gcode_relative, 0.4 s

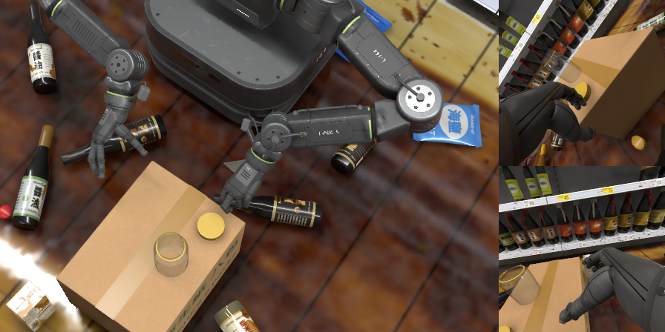R 576 65 354, 29 69 -67, 92 -39 0, 81, tips 13 -10 103, 18 89 104, 4 90 105, -10 90 102, -23 87 86. L 461 285 249, 11 11 -99, -98 16 -9, 41, tips 13 -14 104, 20 -66 105, 5 -68 105, -8 -33 55, -18 -32 50. Camera 1014 554 1846, -36 -17 -92, -57 82 8

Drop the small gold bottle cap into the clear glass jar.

T2 G91 G1 X-24.2 Y4.4 Z-25.4 A4.3 B-1.7 C-15.9 S45.7
